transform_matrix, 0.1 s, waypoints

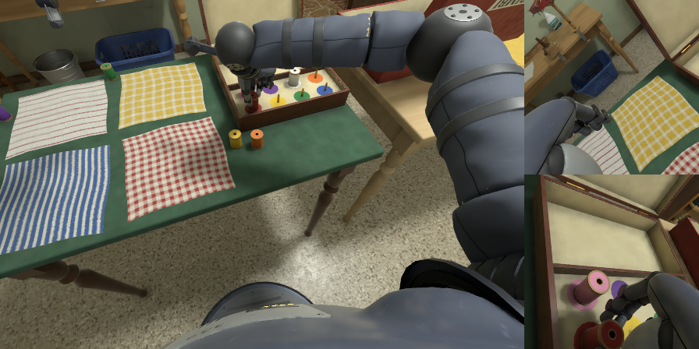R 620 -95 878, 0 0 -100, 87 -50 0, 24, tips 15 27 124, 23 66 125, 6 67 125, -10 43 56, -22 42 51. L 558 177 1152, 0 0 -100, -100 0 0, 96, tips 15 12 123, 21 -106 124, 4 -106 125, -13 -107 122, -28 -104 102. Base. Head -12 58. Camera 118 -14 1306, 52 -11 -85, -21 -98 0
right matrix: 0.501 0.865 0.001 0.620 0.865 -0.501 -0.003 -0.095 -0.002 0.002 -1.000 0.878; gripper: 0.024; thumb: 0.015 0.027 0.124; index: 0.023 0.066 0.125; middle: 0.006 0.067 0.125; ring: -0.010 0.043 0.056; little: -0.022 0.042 0.051
left matrix: 0.000 -1.000 -0.001 0.558 -1.000 0.000 0.000 0.177 0.000 0.001 -1.000 1.152; gripper: 0.096; thumb: 0.015 0.012 0.123; index: 0.021 -0.106 0.124; middle: 0.004 -0.106 0.125; ring: -0.013 -0.107 0.122; little: -0.028 -0.104 0.102
base: 0.000 0.000 0.000
head: -0.209 1.012

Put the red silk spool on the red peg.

right matrix: 0.494 0.869 0.001 0.620 0.869 -0.494 -0.002 -0.094 -0.002 0.002 -1.000 0.879; gripper: 0.029; thumb: 0.015 0.025 0.124; index: 0.024 0.069 0.125; middle: 0.006 0.070 0.125
left matrix: 0.000 -1.000 -0.001 0.558 -1.000 0.000 0.000 0.177 0.000 0.001 -1.000 1.151
head: -0.207 1.011
